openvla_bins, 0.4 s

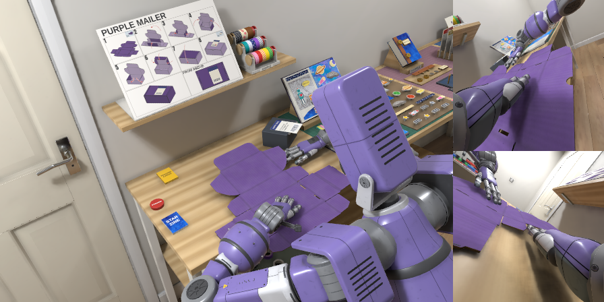R 295 66 1566, -26 85 45, -93 -9 -37, 29, tips 56 104 74, 26 143 98, 4 152 103, -17 145 98. L 193 252 1307, 17 70 69, -26 71 -66, 31, tips 55 -104 74, 27 -144 96, 5 -156 99, -18 -146 96. Base. Camera 1736, -12 -82 -56

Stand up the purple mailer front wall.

121 131 127 128 126 129 79 128 128 128 129 129 127 128 128 128 128 128 128 128 128 128 128 128 128 78 128 128 128 128 128 129 128 126 126 128 127 127 128 128 128
